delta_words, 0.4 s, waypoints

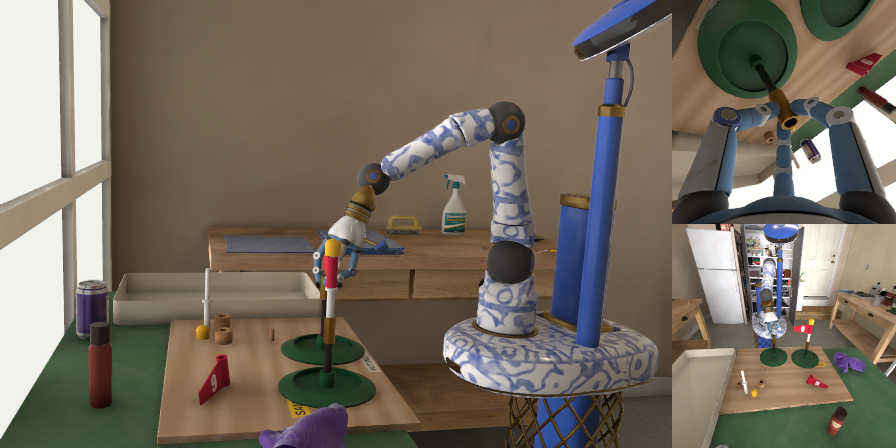R -4 343 1432, -38 90 -23, -79 -44 -43, 16, tips 0 -14 144, 16 8 145, -14 8 146. Base. Camera 521, 1 15 99, 100 -4 0

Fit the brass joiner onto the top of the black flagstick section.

R down 5 near 1 tipaway 1 tipright 1 close 15t500510495i478493488m521492488 B500500500
